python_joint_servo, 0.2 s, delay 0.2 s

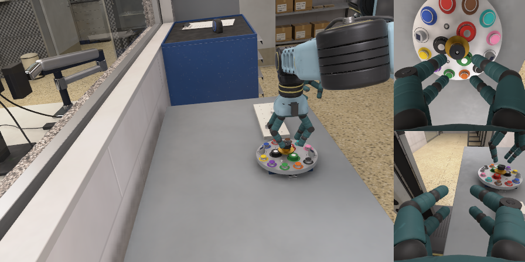R joints -56 51 28 116 130 -86 -19, 215 -250 110, -9 96 -27, 100 9 0, 30, tips 19 -23 131, 19 23 131, -19 23 131, -19 -23 131. L joints 90 20 -107 112 -96 75 -87, 353 11 86, 0 1 -100, -100 -1 0, 34, tips 18 25 131, 19 -25 131, -19 -24 131, -19 25 131. Torso joints 657. Base. Camera 540 767 531, 7 -88 -46, -99 -2 -11
right.servo_j([-0.980, 0.895, 0.492, 2.018, 2.262, -1.497, -0.325])
right.gripper.move(0.030)
right.move_thumb(0.019, -0.023, 0.131)
right.move_index(0.019, 0.023, 0.131)
right.move_middle(-0.019, 0.023, 0.131)
right.move_ring(-0.019, -0.023, 0.131)
left.servo_j([1.579, 0.350, -1.860, 1.953, -1.671, 1.307, -1.516])
left.gripper.move(0.034)
left.move_thumb(0.018, 0.025, 0.131)
left.move_index(0.019, -0.025, 0.131)
left.move_middle(-0.019, -0.024, 0.131)
left.move_ring(-0.019, 0.025, 0.131)
torso.move(0.657)
base.move(0.000, 0.000, 0.000)

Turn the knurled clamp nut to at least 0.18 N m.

right.gripper.move(0.029)
left.servo_j([1.695, 0.579, -1.797, 2.244, -1.587, 1.387, -1.477])
